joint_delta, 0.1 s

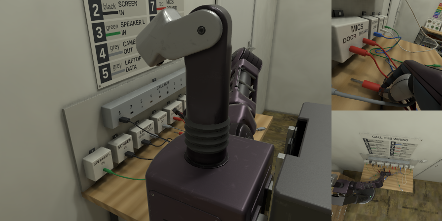R joints -17 115 -30 109 -141 48 -14, 377 -558 883, 44 -5 -89, -12 -99 -1, 0, tips 13 32 105, 14 45 106, 6 38 52, -8 36 47, -18 35 42. Torso joints 621. Base. Camera -82 302 1422, 51 -76 -40, -84 -54 -5

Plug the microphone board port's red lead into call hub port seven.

R520515483511501497506500t503531484i506469482m500500500r500500500l500499501 B500500500
